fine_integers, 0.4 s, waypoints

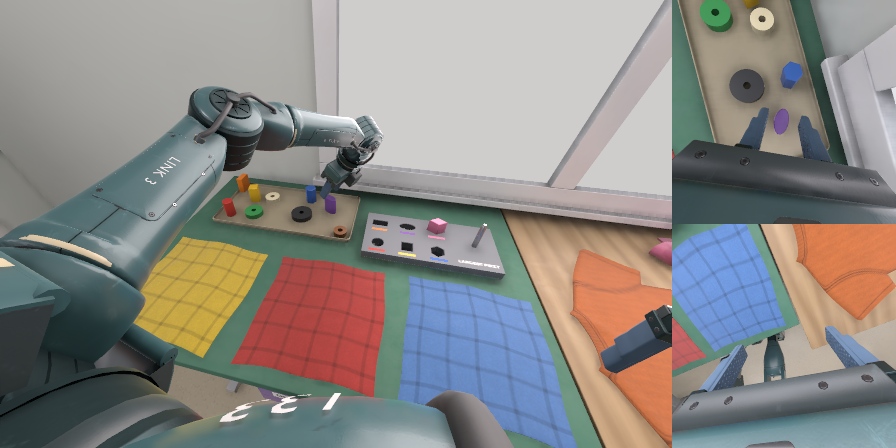R 328 -257 965, 0 0 -100, 0 -100 0, 110. L 642 292 860, 13 47 -87, 97 -26 0, 43. Base. Head 24 41. Camera 106 34 1253, 69 31 -66, 41 -91 0
32811,-25681,96518,31415,1,3,11000,64162,29221,85992,-22029,-16853,-5753,4257,0,0,0,4215,7197

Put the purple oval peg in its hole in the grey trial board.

32809,-25674,96522,31414,1,3,11000,64184,29271,81867,-22065,-16692,-5795,4257,1,4,-2,4209,7198
